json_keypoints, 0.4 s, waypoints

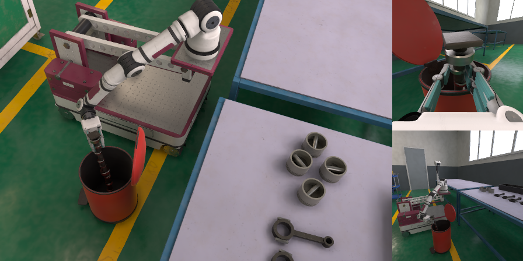R 84 -551 389, 67 -74 2, -74 -67 -4, 32. Camera 698 -1299 1807, -13 57 -81, 94 34 9
{"arm": {"points": [2.9, -462.7, 386.6, 102.8, -534.0, 390.0, 64.3, -569.0, 388.1]}}

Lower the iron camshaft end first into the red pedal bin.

{"arm": {"points": [-2.2, -455.4, 375.7, 108.5, -517.3, 379.1, 47.3, -572.3, 376.2]}}
